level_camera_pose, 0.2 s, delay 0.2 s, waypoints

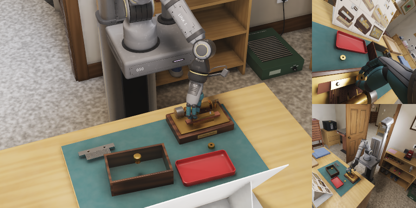R 93 1126 1276, 7 99 13, -49 14 -86, 16, tips 13 25 104, 20 53 105, 6 53 105. Base. Camera 1221, -2 65 76, 100 3 0
R523782569507599513451514414016t500500500i500500500m500500500 B500500500

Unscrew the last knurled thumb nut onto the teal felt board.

R523782569496599514527514405001t500514496i499494498m500495499
